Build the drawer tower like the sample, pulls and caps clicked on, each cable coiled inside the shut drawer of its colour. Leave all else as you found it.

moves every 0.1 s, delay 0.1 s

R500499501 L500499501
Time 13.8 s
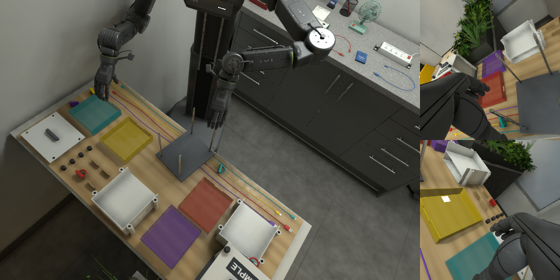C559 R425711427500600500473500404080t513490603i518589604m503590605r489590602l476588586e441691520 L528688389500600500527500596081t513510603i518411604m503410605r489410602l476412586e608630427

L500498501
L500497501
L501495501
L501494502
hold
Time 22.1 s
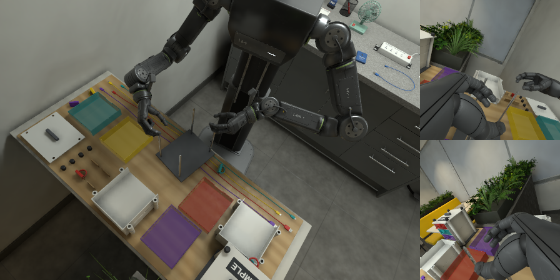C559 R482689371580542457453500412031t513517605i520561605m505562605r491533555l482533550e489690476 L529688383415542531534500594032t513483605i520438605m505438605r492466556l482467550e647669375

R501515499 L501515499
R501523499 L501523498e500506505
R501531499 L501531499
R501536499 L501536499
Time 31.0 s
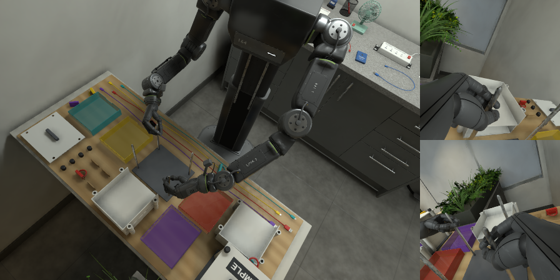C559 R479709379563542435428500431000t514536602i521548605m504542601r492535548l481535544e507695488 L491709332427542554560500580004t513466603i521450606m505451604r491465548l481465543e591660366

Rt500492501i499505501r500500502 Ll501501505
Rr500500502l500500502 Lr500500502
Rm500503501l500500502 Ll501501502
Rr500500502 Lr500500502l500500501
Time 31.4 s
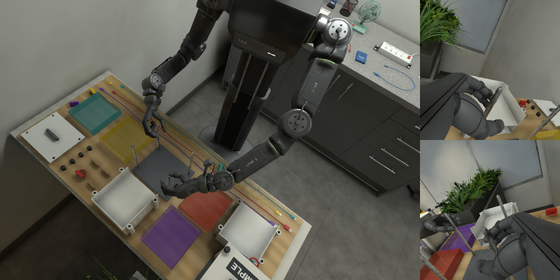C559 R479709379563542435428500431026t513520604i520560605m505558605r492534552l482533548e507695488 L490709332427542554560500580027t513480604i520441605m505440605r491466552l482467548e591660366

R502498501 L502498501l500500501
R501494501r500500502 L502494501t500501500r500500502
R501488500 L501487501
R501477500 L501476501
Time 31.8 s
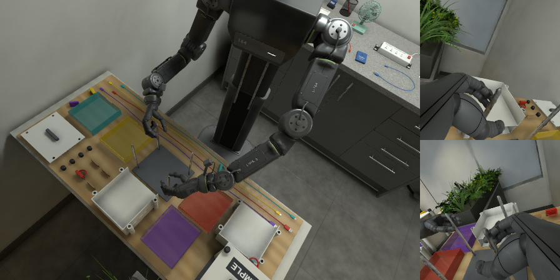C559 R479708379563542435428500431027t513519604i520560605m505560605r492534555l482533550e507695488 L491708332427542554559500580028t513481604i520441605m505440605r491466554l482467550e591660366

R501467501 L502466501r500500501
R502460501e496501495 L502460502
R501459501 L502459502
R501467501 L502467502
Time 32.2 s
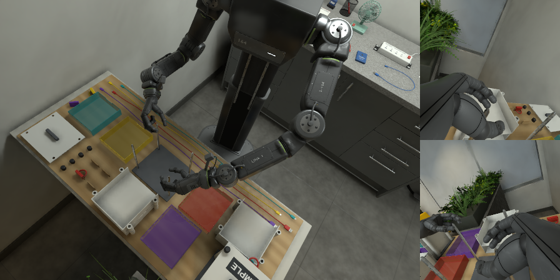C559 R479697379563542435428500431027t513519604i520560605m505560605r492534555l482533550e506695488 L490697332427543554559500581028t513481604i520441605m505440605r491466555l482467550e597654360

R501476501 L502476501e504479490
R501487501 L501487501
L501494501500500500500
L501498501
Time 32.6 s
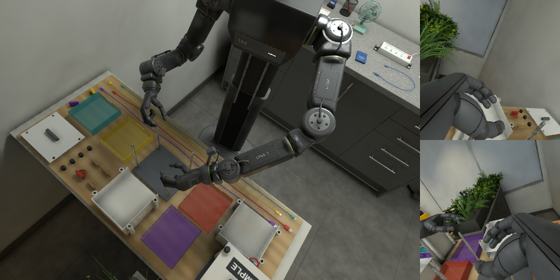C559 R479689379563542435428500431027t513519604i520560605m505560605r492534555l482533550e504695486 L491689332427542554559500580028t513481604i520441605m505440605r491466555l482467550e600646356

hold
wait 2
R501496501t500502500i500497500m500497500 L501497501
R501492501t500504499m500497499 L501494501
R501489501t501515496i499492498m500493497r500500498l500500499 L501492501
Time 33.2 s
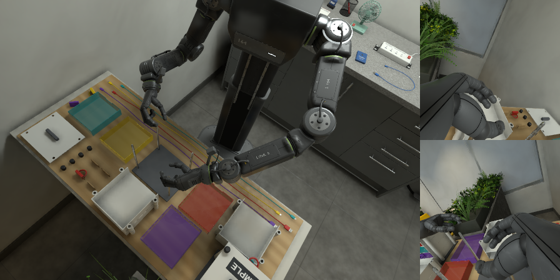C559 R480689379563542435428500431025t513520604i520558605m505558605r492534555l482533550e504695486 L491689332427542554559500581028t513481604i520441605m505440605r491466555l482467550e600645356

R501488501t500502500i500498500m500499500r499500500l500499500 L501492501
R501490500t501509498i499495499m500495499r500500499l500500499
R501493500t499493502i500503501m500502502r500500501l500500501
Rm500502501
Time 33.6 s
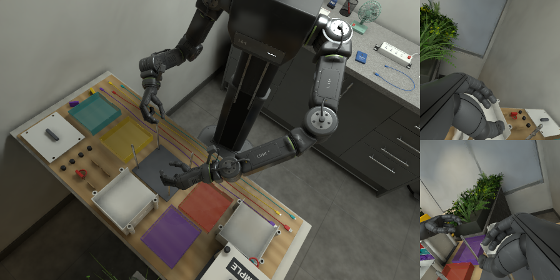C559 R480685379563542435428500431014t513528603i520554605m505555604r492534555l482533550e503694485 L491687332427542554559500580028t513481604i520441605m505440605r491466555l482467550e601644355

Rt499493502
hold
hold
B501498504
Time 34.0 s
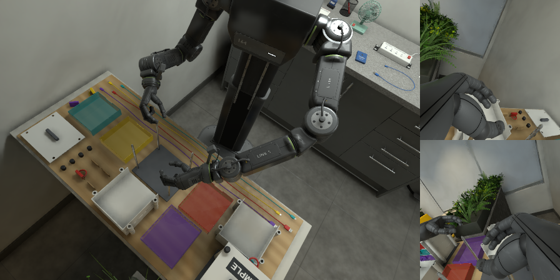C559 R480685379563542435428500430022t512522605i520557605m505556605r492534555l482533550e503694485 L491687332427542554559500580028t513481604i520441605m505440605r491466555l482467550e601644355

B503492517
B506484535
B508478551
L498500501 B510473560
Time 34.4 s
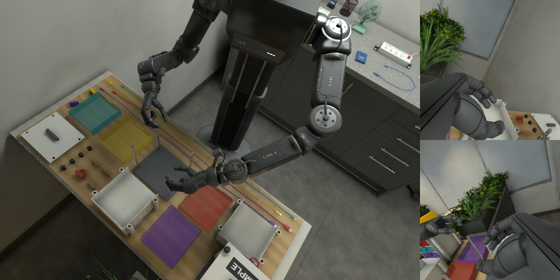C559 R482684372567542440433500425022t512522605i520557605m505556605r492534555l482533550e498694481 L496687326423542548553500585028t513481604i520441605m505440605r491466555l482467550e603644357

B511472563
B511473560
B509478551
B507484536
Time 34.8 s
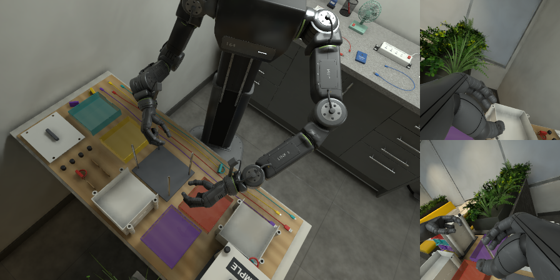C559 R487685355578542454450500414022t512522605i520557605m505556605r492534555l482533550e482694464 L511687313415543532535500594028t513481604i520441605m505440605r491466555l482467550e611644366

B503492518
hold
hold
hold
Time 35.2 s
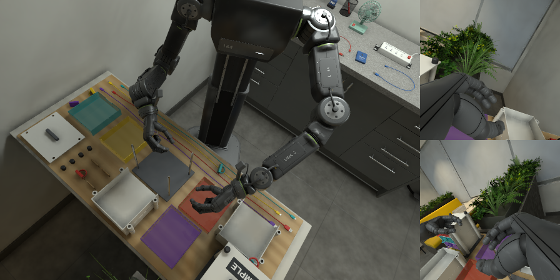C559 R489685353580542457452500412022t512522605i520557605m505556605r492534555l482533550e480694461 L514687311414542529532500595028t513481604i520441605m505440605r491466555l482467550e612644367

R500500501500501500500
hold
hold
hold
